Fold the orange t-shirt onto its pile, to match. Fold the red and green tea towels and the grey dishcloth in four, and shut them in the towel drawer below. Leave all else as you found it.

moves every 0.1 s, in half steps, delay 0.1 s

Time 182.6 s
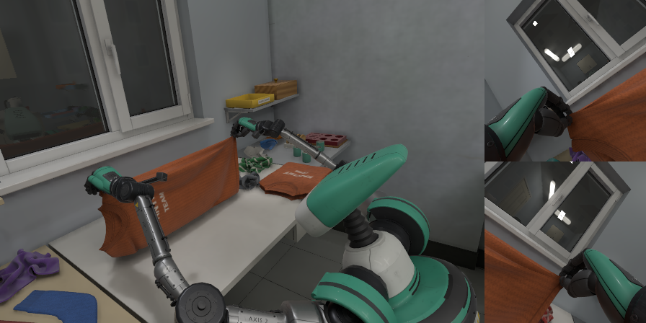C520 R482588574440564547450423540000t516547622i520557626m504553624r488549622l472550609e590625518 L386588453440564548551577460000t518456623i523443626m504445625r488451622l472449609e466619358

hold
hold
hold
hold
hold
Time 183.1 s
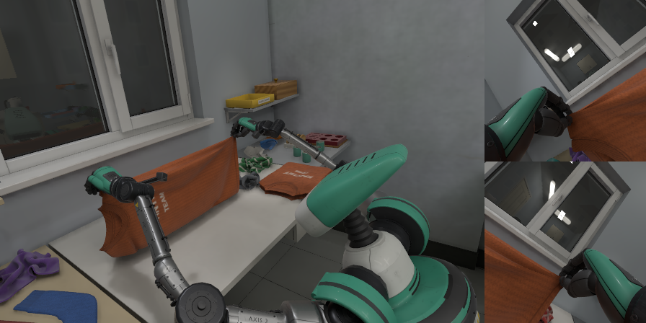C520 R482588574440564547450423540000t516547622i520557626m504553624r488549622l472550609e590625518 L386588453440564548551577460000t518456623i523443626m504445625r488451622l472449609e466619358

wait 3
L502500499
R509502495 L509502495
R517508487499500498500 L517508487499500498500
R527514481496500495500 L526514479496500495500
R535518474495500493500 L535520474493500494500
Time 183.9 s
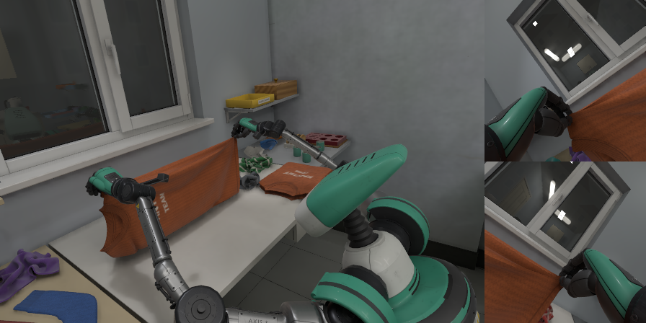C520 R484590573440565547449424540000t516547622i520557626m504553624r488549622l472550609e593626519 L388590451441565548551576460000t518456623i523443626m504445625r488451622l472449609e466620354

R543524468495500491500 L542526469493500494500
R547530465493500492500 L547530467495500491500
R548534462493500492500 L548534464494500490500
R546536463492500490500 L547536465492500490500
R547538465492500490500 L544538464493500492500e511508451
